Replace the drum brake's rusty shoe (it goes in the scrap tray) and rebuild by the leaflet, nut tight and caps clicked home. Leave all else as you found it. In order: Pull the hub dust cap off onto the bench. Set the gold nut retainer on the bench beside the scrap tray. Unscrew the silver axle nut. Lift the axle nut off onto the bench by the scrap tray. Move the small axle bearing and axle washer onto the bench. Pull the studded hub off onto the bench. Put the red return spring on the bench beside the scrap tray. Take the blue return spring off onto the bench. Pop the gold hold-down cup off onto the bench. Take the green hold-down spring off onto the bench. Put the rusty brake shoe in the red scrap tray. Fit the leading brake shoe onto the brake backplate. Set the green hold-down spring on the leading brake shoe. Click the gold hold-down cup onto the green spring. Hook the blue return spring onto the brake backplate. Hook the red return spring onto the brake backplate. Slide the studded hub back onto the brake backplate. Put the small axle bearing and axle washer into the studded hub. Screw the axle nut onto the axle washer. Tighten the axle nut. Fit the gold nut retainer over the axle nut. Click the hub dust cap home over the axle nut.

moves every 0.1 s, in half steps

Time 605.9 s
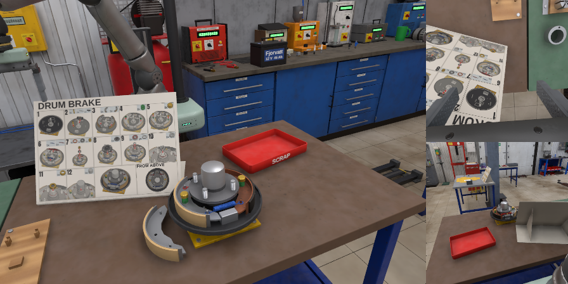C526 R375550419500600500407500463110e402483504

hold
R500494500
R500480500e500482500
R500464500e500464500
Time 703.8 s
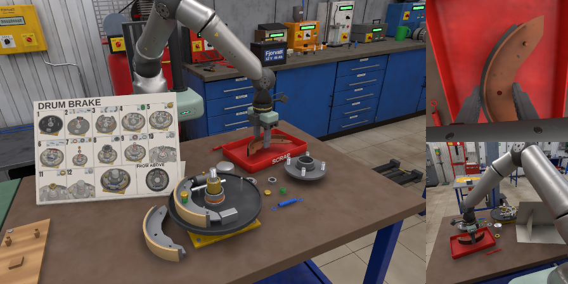C526 R539616470500600500551500414041e472496477

R500528500
R500514500
R500506500500500500515
hold
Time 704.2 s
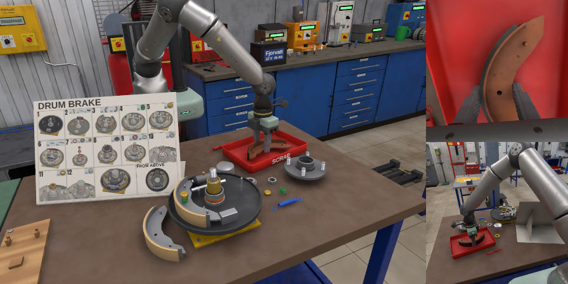C526 R540619470500600500551500414055e474499477

hold
hold
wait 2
R500488500
R498474499
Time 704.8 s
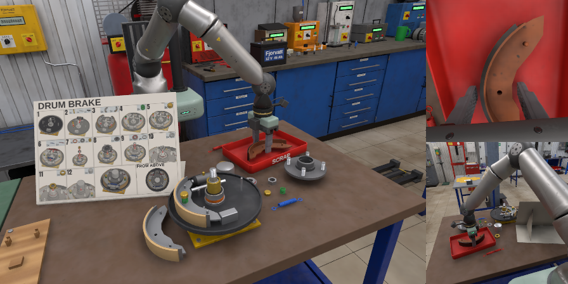C526 R540618470500600500551500414056e473498477

R498464499
R497462497500504500500
R487464482500522500500
R472470466500544500497e471478502
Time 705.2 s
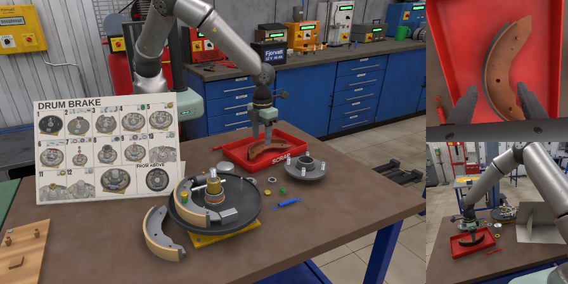C526 R538610469500600500544500410056e470493479

R459470449500568500500
R450466434502586501500
R444464428502592501500
R439466422500594500500
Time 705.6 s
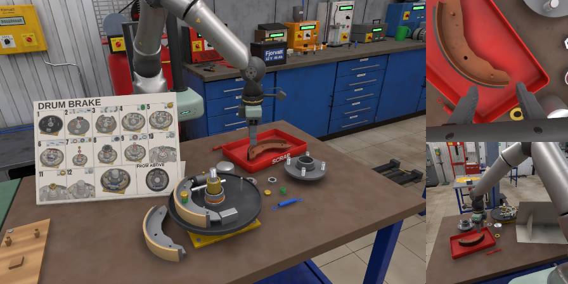C526 R527603455500600501484501401053e462487480

R439468422499592502500
R439468422501592503500
R439470422500594500500
R438472421500594500500
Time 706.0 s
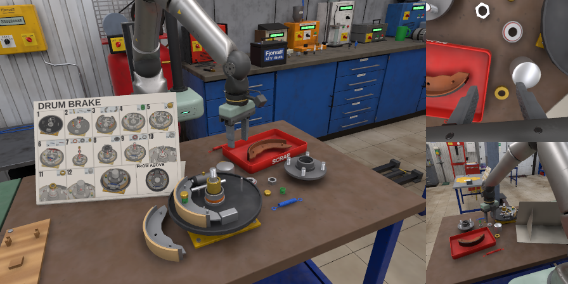C526 R514596438500600501423501436053e457483482

R438474421500592500500e481498493
R438476421499592502500e485504490
R436478419499592502500
R438482419500592500500
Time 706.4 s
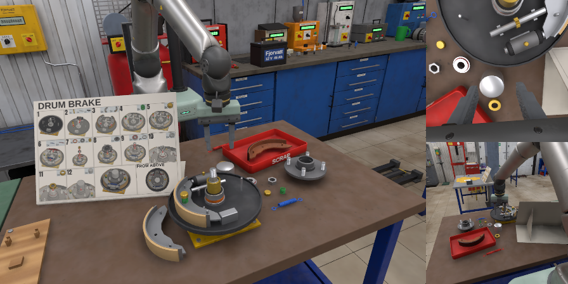C526 R500590420500600500400500503053e454483481

R438484419500592500500
R436486419500592500500
R436492419500592500500
R436496419499594502500
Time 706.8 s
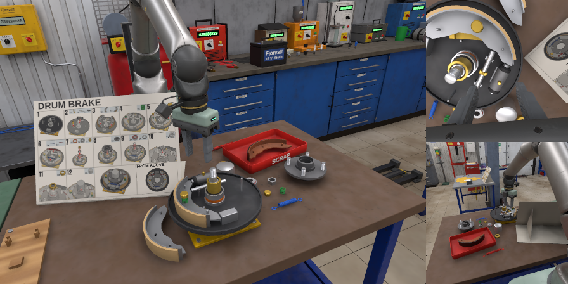C526 R486587401501600501427500568053e453488475

R436502419501594503500
R438508419500592500500
R436520419500592500500
R439530424499594502500
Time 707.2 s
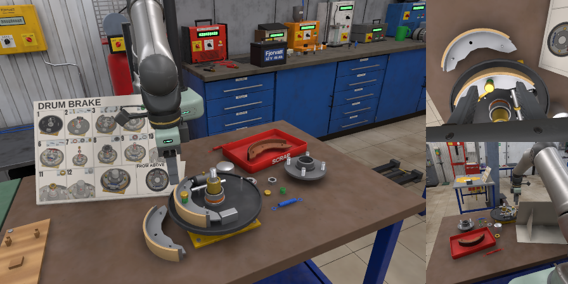C526 R472589383501600501491499600053e453501466

R447550431499594502500
R456564441497592501500
R468570460497592501500
R481568476500590500500
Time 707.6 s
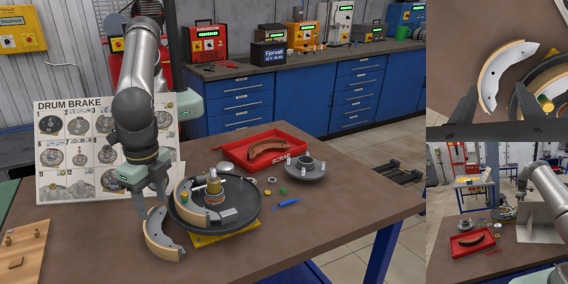C526 R462602371500600501559499581053e452518457

R493552489500574500500
R497536497499556502500
R500516500497530501500
hold
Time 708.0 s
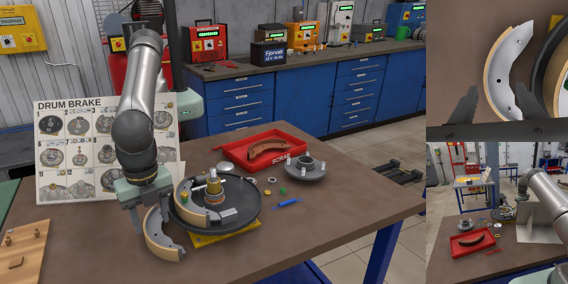C526 R461610369500600501587500549053e454525455

R500498500500500500500
hold
hold
R500508500498500499500
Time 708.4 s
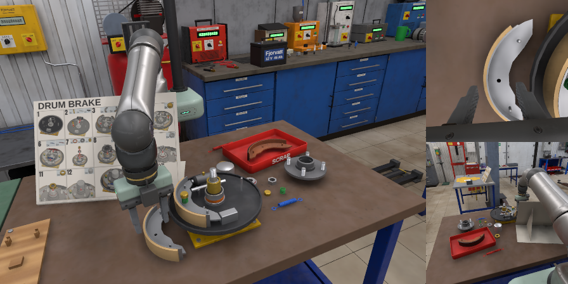C526 R461610369500600501587500549053e454525455

R500516500
R499526502
R498532499
R500534500
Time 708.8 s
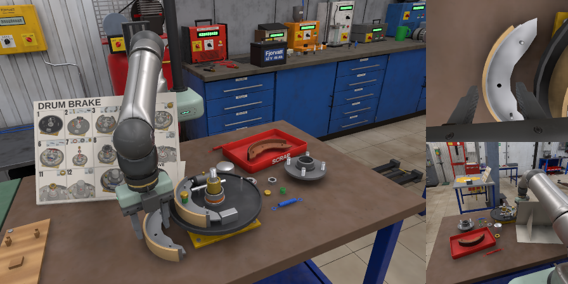C526 R461615369500600500587500549053e454527455

R500532500
R500522500
R500510500
hold
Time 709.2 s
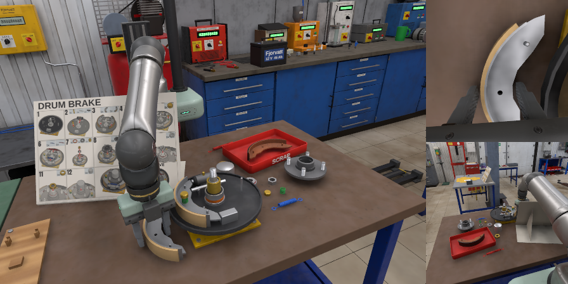C526 R460620369500600500587500549053e454529454

R500500500
R500500500500502500460
R500500500500502500460
R500500500500500500460
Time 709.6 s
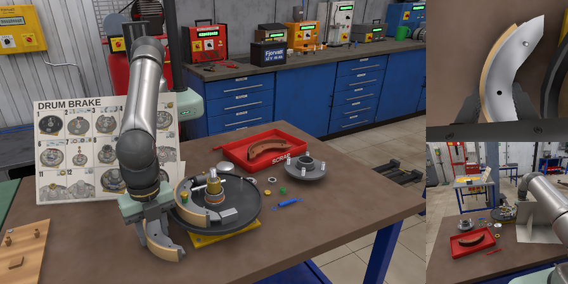C526 R461620369500600500588500548041e454529454

hold
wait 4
R494492500
R487482500e487484501
R489468500
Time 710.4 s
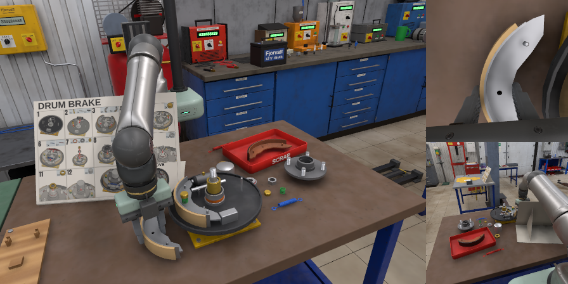C526 R459618369500600500588500548041e453528454

R496454500
R500444500
R502438501500496500500
R506432502500476500500
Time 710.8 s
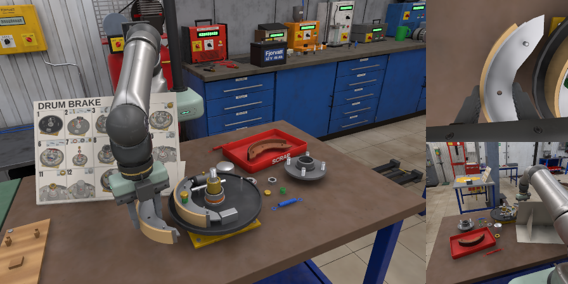C526 R459605369500600500586500551041e452521456

R511426506500454500500
R524420511500430500500
R540418519502412501500
R556424527500404500500
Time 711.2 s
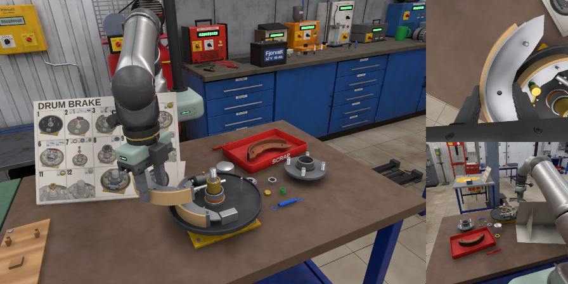C526 R466588373500600500543500590041e452512460

R565434533500402500500
R571444537500402500500
R578456538500404500500
R583466540500404500500
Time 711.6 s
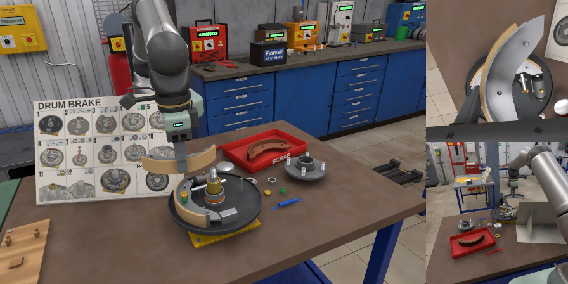C526 R482577381500600499470501595041e456502466

R586476543502402501500
R586490543502402501500
R586502543501404498500
R585518542501404498500
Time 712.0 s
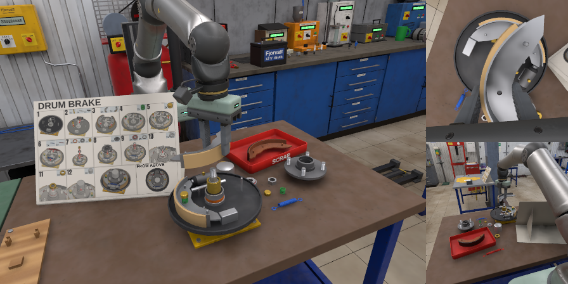C526 R501576390500600500413500549041e461499470

R578534538500404500500
R563558530500404500500e512522490
R547570524500406500500
R527572514500426500500
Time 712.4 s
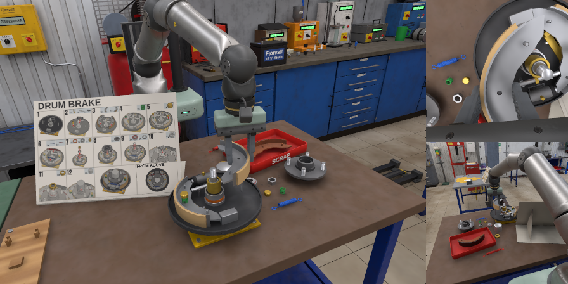C526 R514589397500600500402500479041e465504468

R512562507500452500500
R502546501500476500500
R500528500
R500512500
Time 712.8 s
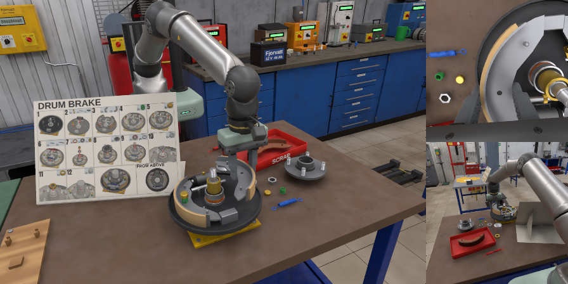C526 R515599397500600500407500464041e465508466

hold
hold
hold
R500504500498498499500
R500508500498496499500
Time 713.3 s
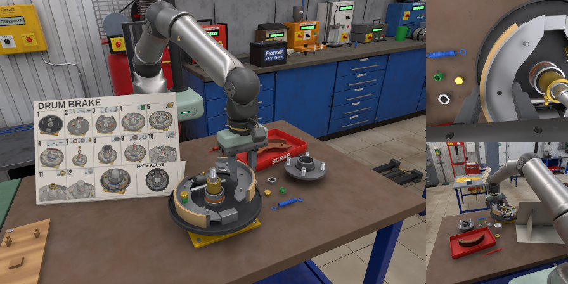C526 R515600397500600499407500463041e465508466

R498512499
R498518499
R500520500
R500520500
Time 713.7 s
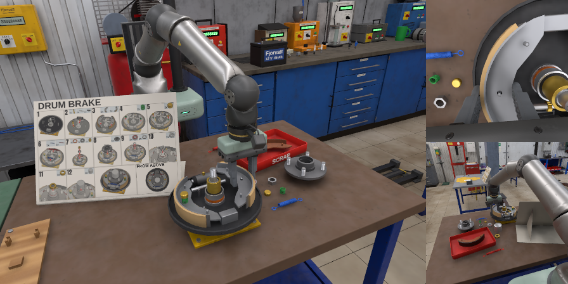C526 R515604397500600499407500462041e466510465

R500518500
R499518502
R499514502
R500510500
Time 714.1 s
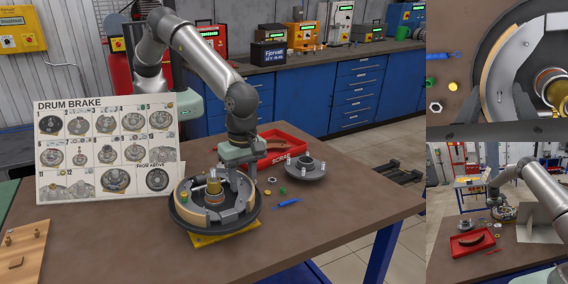C526 R515608397500600499407500462041e466512464

hold
hold
hold
R500502500500500500515
hold
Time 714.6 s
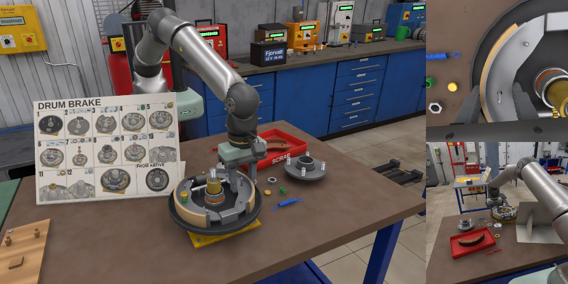C526 R515608397500600500407500462052e466512464

hold
hold
R502492501
R502480501
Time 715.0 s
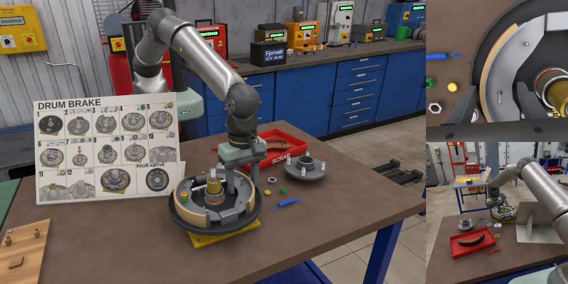C526 R515607397500600500407500462056e466512464

R502468501
R502458501
R515456506500506500500
R535466515500516500500
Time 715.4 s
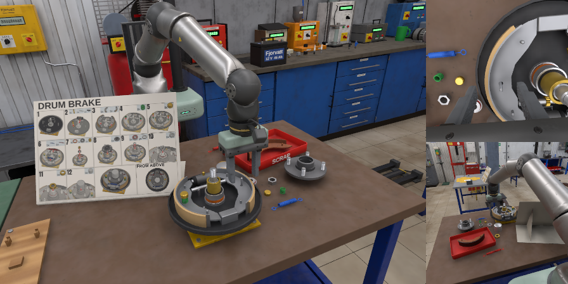C526 R516599398500600499407500464056e466508466

R559486524500528500470
R580504532500540500500
R587524537500548500500
R585542536500550500500
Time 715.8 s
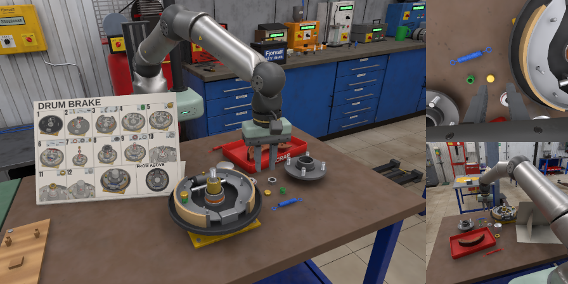C526 R532599404500600500400500492026e477512470

R571554528500548500500
R548562520501548498500
R528556510499544497500
R511540504498534499500
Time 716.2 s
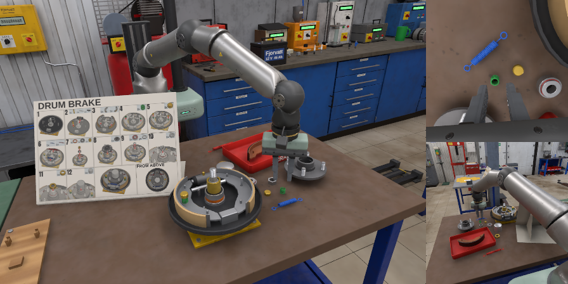C526 R544612409500600500404500528026e486522472

R504524501500522500500
hold
R500502500
hold
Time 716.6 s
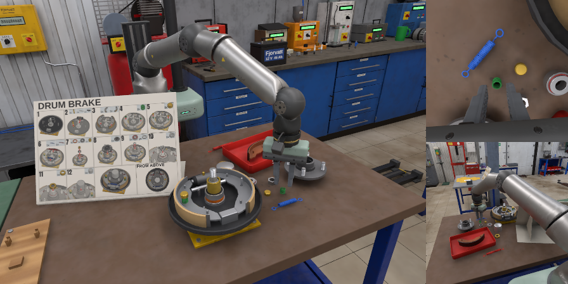C526 R544615409500600500407500537026e488524472

hold
R500508500
R500516500
R500526500
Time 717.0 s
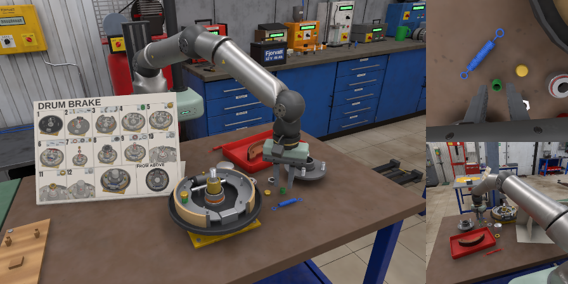C526 R544617409500600500407500537026e488525472

R500530500
R500524500
R500512500
hold
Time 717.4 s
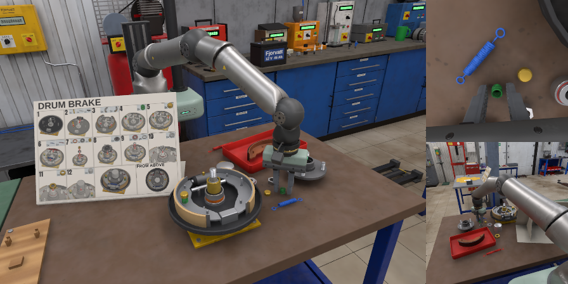C526 R544621409500600500407500537026e488528471

R500500500
R500500500500500500474
hold
hold
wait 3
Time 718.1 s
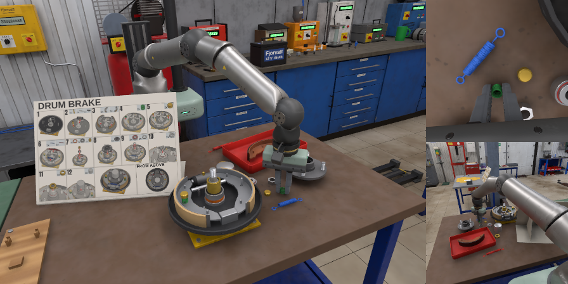C526 R544621409500600500407500537015e488528471

R500486500500510500500
R496472499500520500500
R483454494500530500500
R469440486500538500500
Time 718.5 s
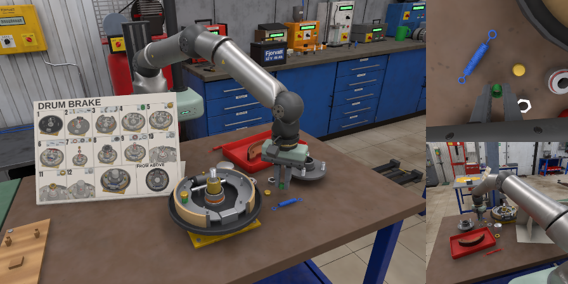C526 R543616409500600500413500550015e487523472

R449430477500540500500e465444497
R433432473500540500500
R422438469500542500500
R420444468502542501500
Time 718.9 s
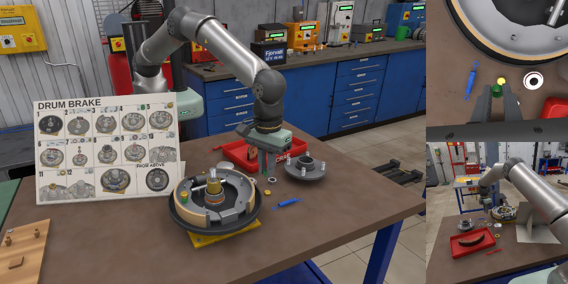C526 R529601403500600499433501574015e479510472

R426460468502540501500
R438478472500540500500
R458498482500534500500
R476510489500524500500
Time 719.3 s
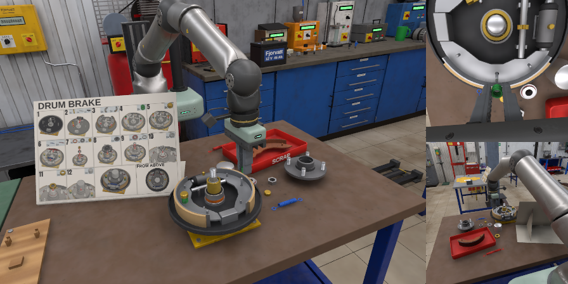C526 R515595397500600500458500591015e473506471

R491510495500512500500
hold
hold
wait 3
R502500501
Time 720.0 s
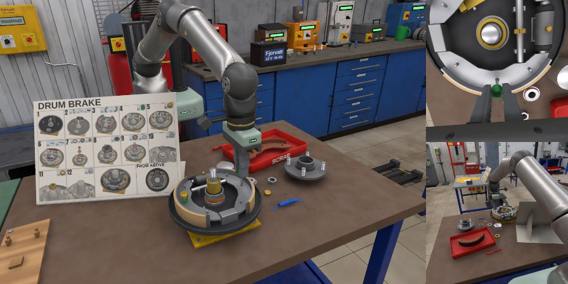C526 R514597397500600500463500593015e473506471

hold
hold
hold
R500504500
R500510500499500502500
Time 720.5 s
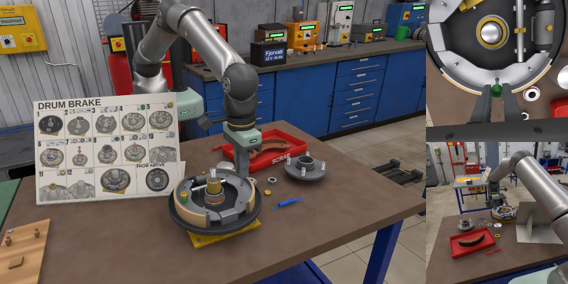C526 R514597397500600500463500593015e473506471

R498518499
R500522500
R498524499
R500524500
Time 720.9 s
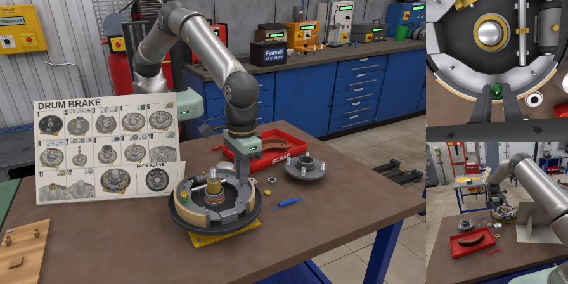C526 R514602397500600500463500593015e474508470

R500518500
R500512500
hold
R500502500
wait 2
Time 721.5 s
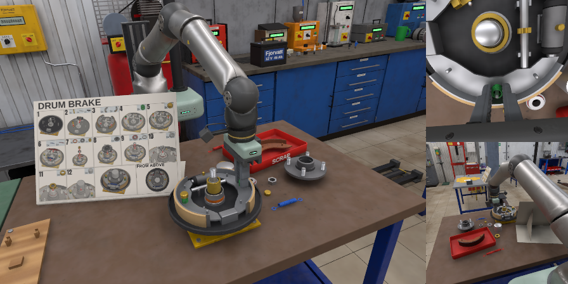C526 R514604397500600499463500593015e474510470

R500502500500500500512
hold
R500500500
hold
